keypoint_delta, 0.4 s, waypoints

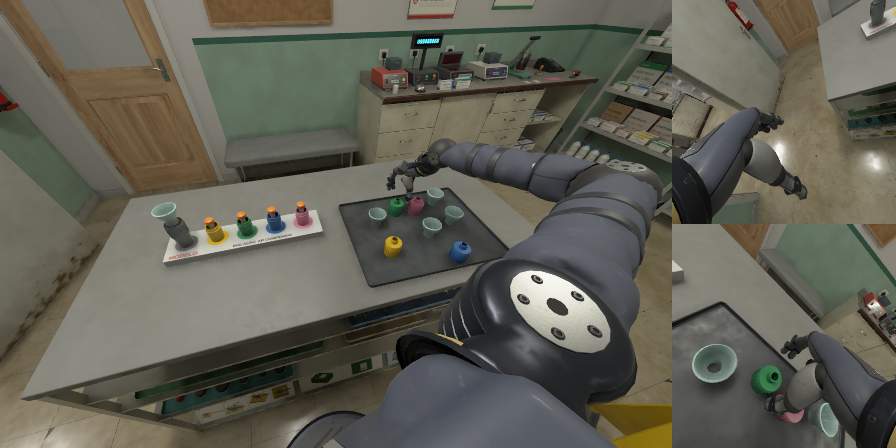R 213 489 639, 0 100 0, -41 0 91, 75, tips 15 2 125, 24 92 126, 6 91 125, -9 40 66, -21 39 60. L -578 284 -183, 0 100 0, 65 0 -76, 96, tips 15 12 123, 21 -106 124, 4 -106 125, -13 -107 122, -28 -104 102. Base. Head -41 45. Camera 579, 0 70 71, 100 0 0

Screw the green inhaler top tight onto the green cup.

R499537499495500511505500490t500507500i500494500m500492500l500500500 B500500500
